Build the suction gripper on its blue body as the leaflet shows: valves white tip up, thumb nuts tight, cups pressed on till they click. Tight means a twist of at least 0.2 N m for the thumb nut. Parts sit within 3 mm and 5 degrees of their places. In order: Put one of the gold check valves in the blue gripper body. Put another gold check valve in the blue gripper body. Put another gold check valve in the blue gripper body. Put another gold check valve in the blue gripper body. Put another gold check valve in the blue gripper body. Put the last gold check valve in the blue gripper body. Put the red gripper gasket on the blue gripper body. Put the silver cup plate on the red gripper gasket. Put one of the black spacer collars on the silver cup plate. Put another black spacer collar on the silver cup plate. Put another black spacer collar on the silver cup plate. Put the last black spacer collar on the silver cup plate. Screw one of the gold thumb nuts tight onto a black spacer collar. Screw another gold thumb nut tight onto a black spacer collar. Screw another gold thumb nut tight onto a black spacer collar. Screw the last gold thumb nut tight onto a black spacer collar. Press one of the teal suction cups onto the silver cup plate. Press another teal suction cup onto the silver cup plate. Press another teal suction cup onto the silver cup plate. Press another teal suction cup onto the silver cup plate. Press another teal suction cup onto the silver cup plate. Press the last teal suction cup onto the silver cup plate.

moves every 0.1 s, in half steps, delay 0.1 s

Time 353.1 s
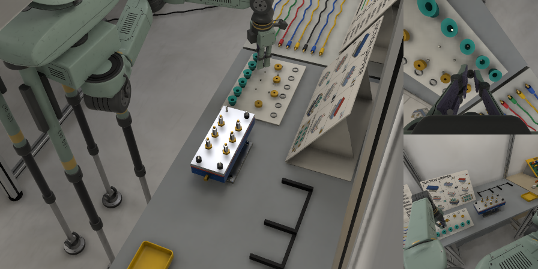C549 R526777572501600500466500594013e438719594

R460458420e489486499
R456466410e496504504
R456466407e499494499
R456466407e500480492
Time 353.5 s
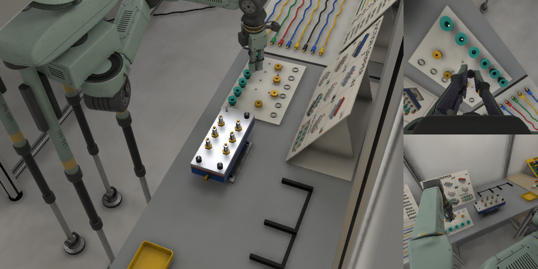C549 R517769554501600501465500594013e436716594

R455466406e509488492
R453466407e519502494
R454468409e523496490
R457468409e530494486
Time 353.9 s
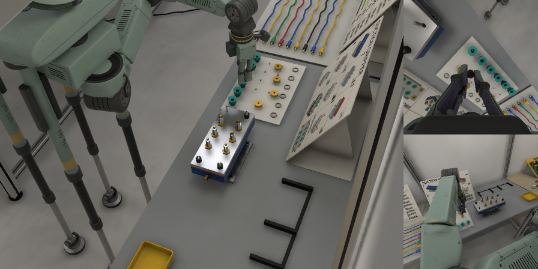C549 R507761534501600501465500594013e439714592

R459468410e539498483
R460474418e536494480
R464482428e538498482
R470494441e542514486
